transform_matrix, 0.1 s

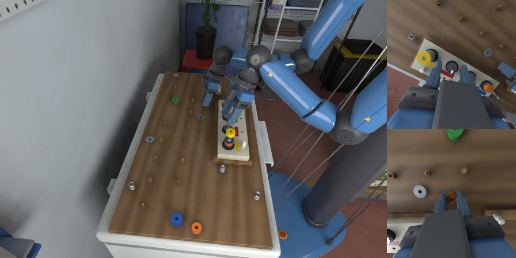R 551 -142 48, 24 3 -97, 12 -99 -1, 26. L 463 53 134, 28 10 -96, 35 -94 0, 46. Base. Camera 541 684 654, 5 -72 -69, -100 -10 2
right matrix: 0.964 0.122 0.237 0.551 0.117 -0.993 0.034 -0.142 0.240 -0.005 -0.971 0.048; gripper: 0.026
left matrix: 0.896 0.347 0.277 0.463 0.332 -0.938 0.102 0.053 0.295 0.001 -0.956 0.134; gripper: 0.046
base: 0.000 0.000 0.000

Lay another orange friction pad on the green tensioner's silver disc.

right matrix: 0.964 0.122 0.236 0.536 0.118 -0.992 0.034 -0.125 0.238 -0.005 -0.971 0.085; gripper: 0.020
left matrix: 0.909 0.318 0.271 0.471 0.304 -0.948 0.092 0.087 0.286 -0.001 -0.958 0.165
